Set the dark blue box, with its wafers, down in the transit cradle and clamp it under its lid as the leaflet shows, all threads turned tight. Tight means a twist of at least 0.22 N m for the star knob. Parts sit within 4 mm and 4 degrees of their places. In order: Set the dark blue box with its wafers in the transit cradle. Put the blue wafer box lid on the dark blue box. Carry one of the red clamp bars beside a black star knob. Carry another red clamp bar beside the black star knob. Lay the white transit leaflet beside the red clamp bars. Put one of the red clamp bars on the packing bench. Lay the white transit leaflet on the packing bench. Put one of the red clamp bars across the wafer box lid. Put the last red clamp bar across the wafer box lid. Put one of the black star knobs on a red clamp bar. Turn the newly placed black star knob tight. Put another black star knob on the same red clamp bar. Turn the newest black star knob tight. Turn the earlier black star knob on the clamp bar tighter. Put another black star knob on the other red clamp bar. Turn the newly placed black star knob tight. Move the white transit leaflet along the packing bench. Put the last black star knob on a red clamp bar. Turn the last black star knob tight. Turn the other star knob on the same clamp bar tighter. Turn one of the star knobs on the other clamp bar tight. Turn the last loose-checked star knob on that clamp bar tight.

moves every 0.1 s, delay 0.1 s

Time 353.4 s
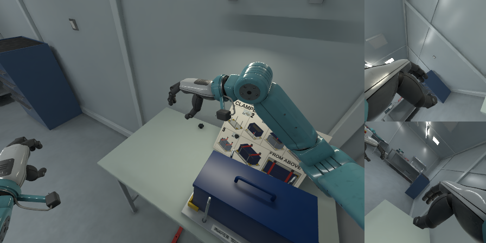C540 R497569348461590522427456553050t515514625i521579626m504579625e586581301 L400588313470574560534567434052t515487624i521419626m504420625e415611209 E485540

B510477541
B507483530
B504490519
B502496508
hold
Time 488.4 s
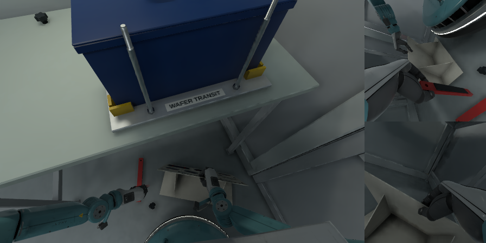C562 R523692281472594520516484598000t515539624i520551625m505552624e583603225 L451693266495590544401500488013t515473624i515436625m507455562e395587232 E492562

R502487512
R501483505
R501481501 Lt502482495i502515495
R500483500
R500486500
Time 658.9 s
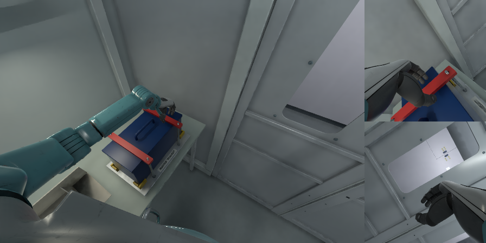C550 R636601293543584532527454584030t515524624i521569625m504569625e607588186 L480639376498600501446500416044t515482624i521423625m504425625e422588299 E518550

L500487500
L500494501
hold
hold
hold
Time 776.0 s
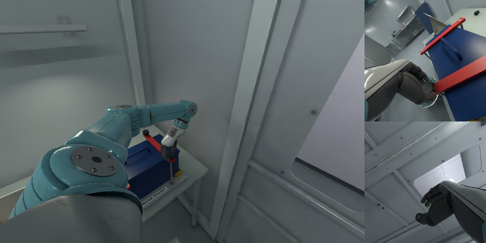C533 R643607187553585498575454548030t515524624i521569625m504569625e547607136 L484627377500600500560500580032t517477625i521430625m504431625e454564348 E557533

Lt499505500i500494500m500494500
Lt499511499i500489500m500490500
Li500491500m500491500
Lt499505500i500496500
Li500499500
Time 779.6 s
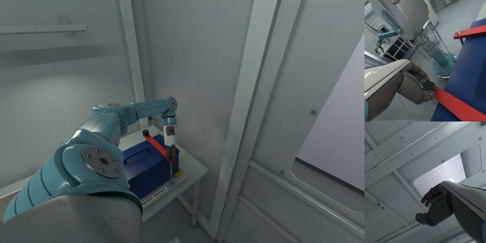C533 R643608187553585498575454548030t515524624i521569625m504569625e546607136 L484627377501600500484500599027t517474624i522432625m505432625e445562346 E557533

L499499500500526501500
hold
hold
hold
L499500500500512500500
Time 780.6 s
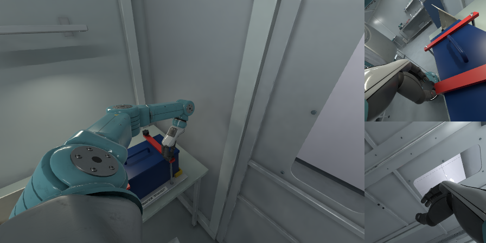C533 R643608187553585498575454548030t515524624i521569625m504569625e546607136 L485627377500600500551500586027t520474624i519431625m504434625e454564348 E557533

hold
Lt495471489i501522493
Lt497478493i501517495m500506498
Lt498492498i500506499m500502499
Lt500501500i499500500m500499500
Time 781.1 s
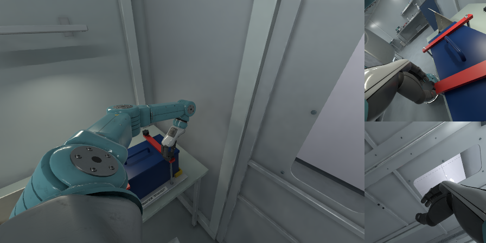C533 R643608187553585498575454548030t515524624i521569625m504569625e546607136 L485627377500600500553500585027t520474624i520431625m504434625e455564348 E557533

Lt500501500i499499500
Lt500501500i500498500m500498500
L500500500t500501500i500498500m500498500
Lt500505500i500494500m500494500
Lt498511500i501490500m500489500
Lt497509500i502492500
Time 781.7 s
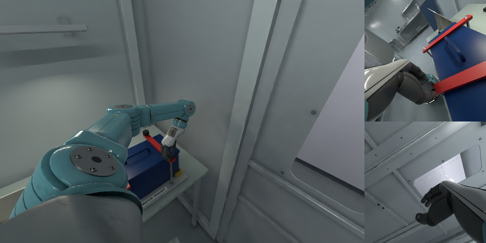C533 R643608187553585498575454548030t515524624i521569625m504569625e547607136 L484627377500600500553500585038t519479624i519426626m504428625e455564348 E557533

Lt497506500i502496500
Lt497502500
Lt498500500m500499500
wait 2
Lt500502500i500498500m500497500
Lt500506500i500494500m500494500
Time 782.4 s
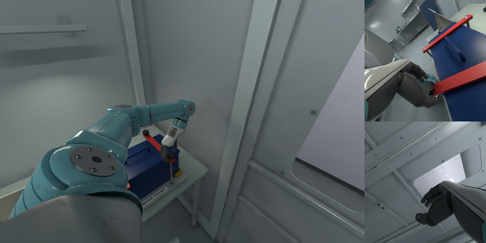C533 R643608187553585498575454548030t515524624i521569625m504569625e547607136 L484627377500600500553500585053t515487625i521419626m504419625e454564348 E557533

hold
Lt500504500
Li500499500
hold
L500499500
L500495500
L500488500
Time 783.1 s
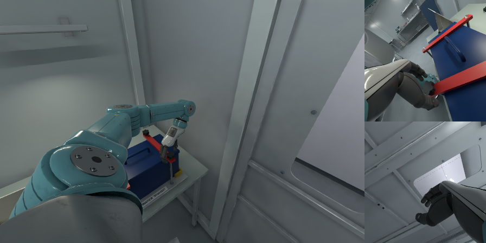C533 R643608187553585498575454548030t515524624i521569625m504569625e547607136 L484627377500600500553500585064t515492625i521414626m504414625e454563348 E557533

L500482500e497489503
L500479500e496482504
L500480500e496482503
L499484500e497486502
L499491500e499492501
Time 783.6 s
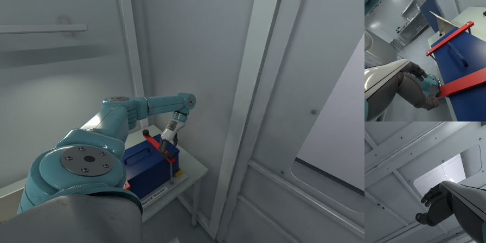C533 R643607187553585498575454548030t515524624i521569625m504569625e547607136 L484617377500600500553500585064t515492625i521414626m504414625e452556349 E557533

hold
hold
hold
L503491498t500495500i500504500m500505500e499492501
L505481495500499500500e498485502
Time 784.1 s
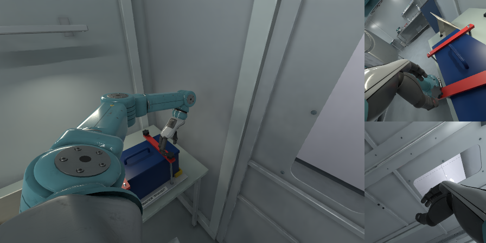C533 R643608187553585498575454548030t515524624i521569625m504569625e546607136 L484616377500600500553500585063t515492625i521414626m504414625e452555349 E557533

L510474490500497500500i500504500m500505500e497481501
L514473485500495500500t500496500i500505500m500504500e498482501
L518476483500490500500t500498500i500501500m500501500e498488500
L520481482500485500500t500492499i500505499m500503499e499495500
L522484482499483500500t500501500i500501500m501500500e500497500
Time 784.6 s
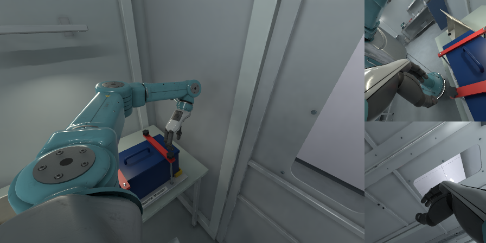C533 R643608187553585498575454548030t515524624i521569625m504569625e547607136 L493602370500600501541499591050t515485624i521420625m504421625e451547350 E557533

L522486481499483500500t500494500i500506500m500503500e500496500
L524488480499482500500t500502500i500499500m500500501
L525490479499482500500i500499500
L526493479500482500500t500502500i500498500m500499500
L526495480500483500500
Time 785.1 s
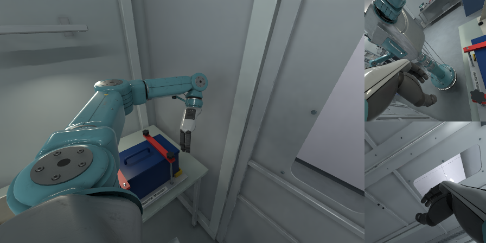C533 R643607187553584498575454548030t515524624i521569625m504569625e547607136 L506596359500600500509500600048t515485624i521422625m504422625e451546350 E557533

L524497481499484500500
L522499483499486499500
L519500486500488499500
L517501488500489499500
L516501488500490500500
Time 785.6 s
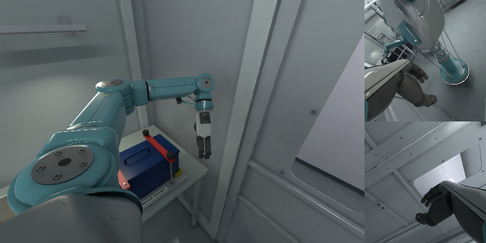C533 R643607187553585498575454548030t515524624i521569625m504569625e547607136 L517596351500600500485500599048t515485624i521422625m504421625e452546350 E557533

L515501489500490500500
L509501493
hold
hold
hold
hold
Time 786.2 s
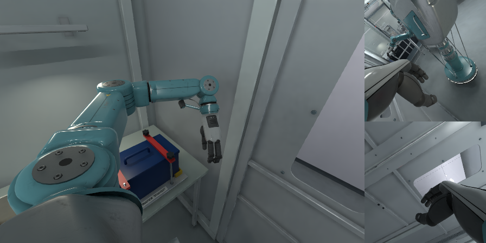C533 R643607187553585498575454548030t515524624i521569625m504569625e547607136 L521596348500600500476500597048t515485624i521422625m504421625e453546350 E557533

B500501501
B499508505
B497521512
B495536521
B494547528
B492554533
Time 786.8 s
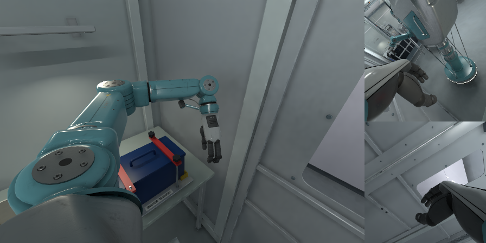C532 R643608188553585498575454548030t515524624i521569625m504569625e546607137 L521596348500600501476499597048t515485624i521422625m504421625e452546351 E557533

B492557534
B492556533
L500500500 B493550530
B494540525
L501499498500499500500 B496528518
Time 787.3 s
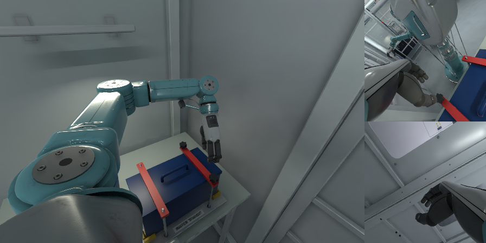C533 R643607187554584498575454548030t515524624i521569625m504569625e547607136 L521596348500600500476500597048t515485624i521422625m504421625e453546350 E557533

B498513509
L502499498
hold
hold
hold
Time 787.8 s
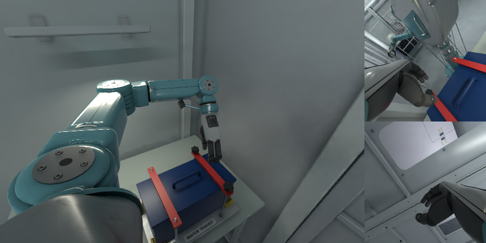C533 R643608187553585498575454548030t515524624i521569625m504569625e546607137 L521596348500600500475500597048t515485624i521422625m504421625e452546351 E557533

hold
hold
hold
hold
L506502497500495500500
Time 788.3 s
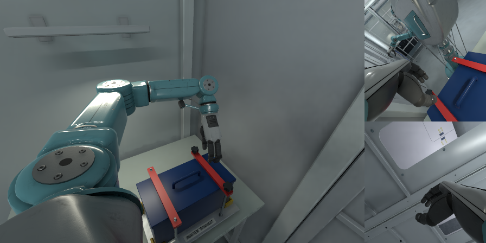C533 R643608187553585498575454548030t515524624i521569625m504569625e546607136 L521596348500600500475500597048t515485624i521422625m504421625e452546350 E557533

L512504493500490500500
L515505491500488500500
L516505490500488500500
L518507489500486500500
L520509487500483500500
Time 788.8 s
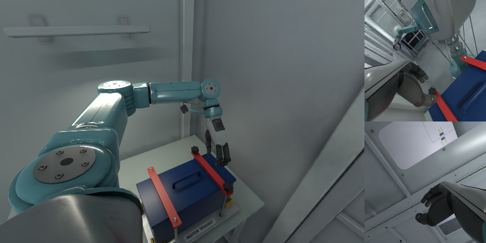C533 R643607187553585498575454548030t515524624i521569625m504569625e547607136 L528598344500600500458500591048t515485624i521422625m504421625e453547350 E557533

L521512487500481499500
L520514487500481499500
L518515489500481500500
L516517491500481500500
L512522495500484499500
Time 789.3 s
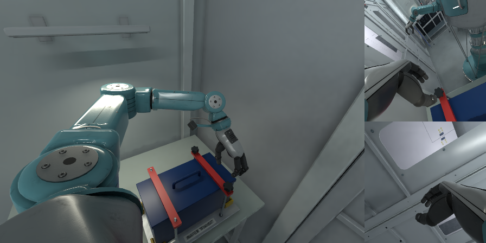C533 R643607187553585498575454548030t515524624i521569625m504569625e547607136 L538605338499600500430499571048t515485624i521422625m504421625e454549350 E557533

L508526500500488499500
L502526504500493499500
L498522507
L497513505
L498505502500500500500
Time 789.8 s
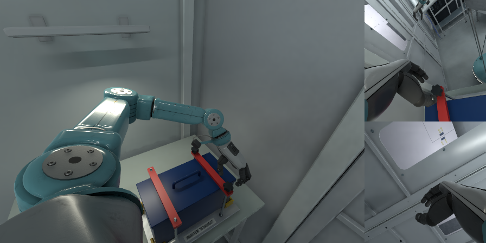C533 R643607187553585498575454548030t515524624i521569625m504569625e547607136 L541616339500600500420500560048t515485624i521422625m504421625e454552350 E557533

hold
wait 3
L501499500
hold
hold
hold
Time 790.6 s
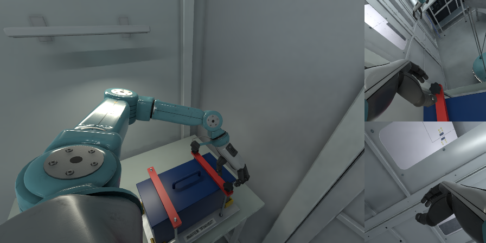C533 R643607187553585498575454548030t515524624i521569625m504569625e547607136 L540617339500600500420500560048t515485624i521422625m504421625e454553350 E557533

L500503499500489500500m500501500e495494500
L500507499500477500500
L500508500500471500500
L500508500500471500500
L500508499500471500500
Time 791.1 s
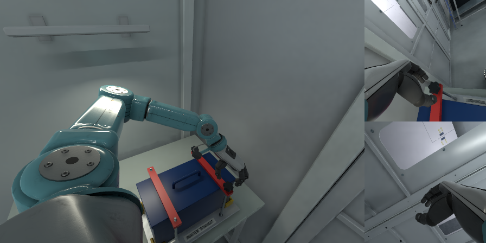C533 R643607187553585498575454548030t515524624i521569625m504569625e547607136 L540620339500600500405500531048t515485624i521422625m504422625e451551350 E557533

L500509499500473500500
L500511500500483499500
L500512500
L500510500500499500500
L500508500t500497500i500503500m500503500
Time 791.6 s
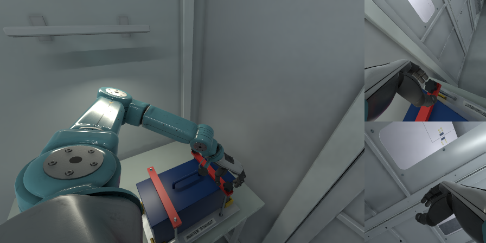C533 R643607187553585498575454548030t515524624i521569625m504569625e547607136 L540626339500600500400500501048t515485624i521422625m504422625e449552349 E557533

Lt500495500i500505500m500505500
Lt500495500i500505500
Lt500495500i500505500m500505500
Lt500496500i500501500m500505500
Lt500496500m500505500
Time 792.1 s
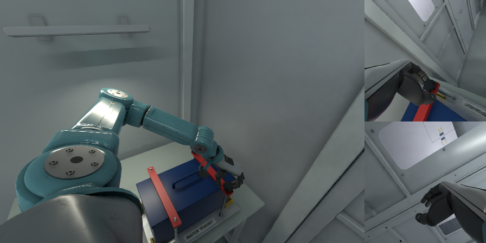C533 R643607187553585498575454548030t515524624i521569625m504569625e547607136 L540627339500600500400500501036t515478624i521426626m504429625e449553349 E557533

Lt500496500i500499500m500499500
Lt500496500m500499500
Lt500496500
Lt500496500
Lt500496500
Lt499496500
Lt500496499i500505499m500502499
Lt501488496i500510498m500505498
Lt502480493i499515497m500508498
Lt502479493i499515497m501508498
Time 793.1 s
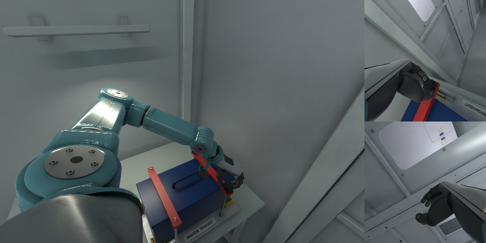C533 R643607187553585498575454548030t515524624i521569625m504569625e547607136 L540627339500600500400500501028t516471624i521427625m504430625e449553349 E557533

hold
hold
L500500500500513500500m500506498
L501500501500527500500t502477492i500516496m500507498
L502500501500534500500t501473489i500520494m500508497
L502500500500536500500t498472488i500522494
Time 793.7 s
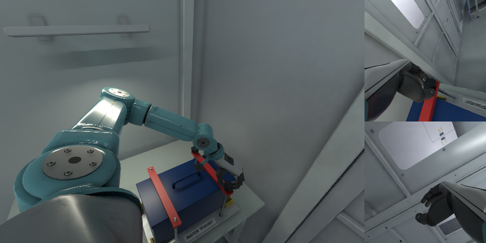C533 R643607187553584498575454548030t515524624i521569625m504569625e547607136 L541627340500600500405500531025t521470624i521427625m503433624e452552350 E557533

L502500499500534500500
L501500498500522500500t495472489m501506498
L501499498500509500500
L500499498500503500500
Lt493472488
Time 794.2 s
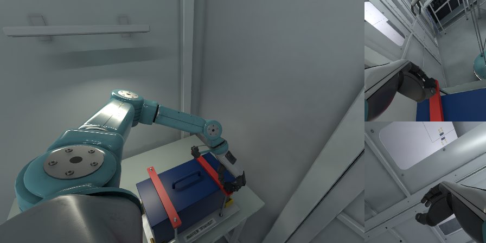C533 R643607187553585498575454548030t515524624i521569625m504569625e547607136 L541627340500600500419500558025t522470624i520427625m503433624e457554350 E557533

hold
L500500498500504500500t492472488
L501499498500513500500
L501499498500522500500t491472488
L501500498500527500500
L501499498500526500500t490472488m502506498
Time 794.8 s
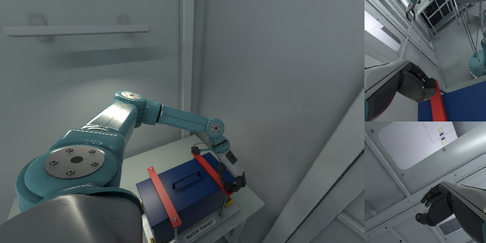C533 R643607187553585498575454548030t515524624i521569625m504569625e547607136 L542627340500600500432500573025t521470624i520426625m503433624e462556350 E557533

L501499498500517500500
Lt488472488
hold
hold
L500500497500512501500e512498500
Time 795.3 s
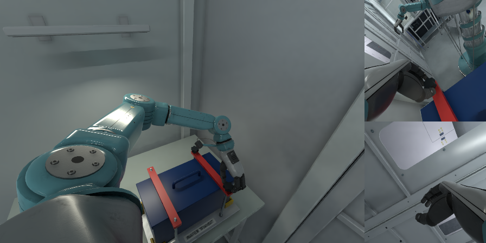C533 R643607187553585498575454548030t515524624i521569625m504569625e547607136 L542627340501600500446501584025t521470624i520426625m503433624e465557350 E557533

L501500497501522501500t486472488
L501500497501526501500
L500499497500525500500
L500499498500517500500
hold
